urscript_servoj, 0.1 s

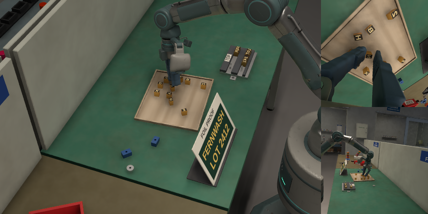R joints 31 40 81 11 72 -55, 550 -258 49, -10 27 -96, -32 90 29, 22. Torso joints 39. Base. Camera 547 1064 1225, 3 -71 -70, -100 -2 -3
servoj([0.5390, 0.6997, 1.4176, 0.1941, 1.2604, -0.9626])
rq_move(193)
set_torso([0.039])
set_base([0.000, 0.000, 0.0000])

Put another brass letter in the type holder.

servoj([0.5366, 0.7036, 1.4236, 0.1933, 1.2530, -0.9701])
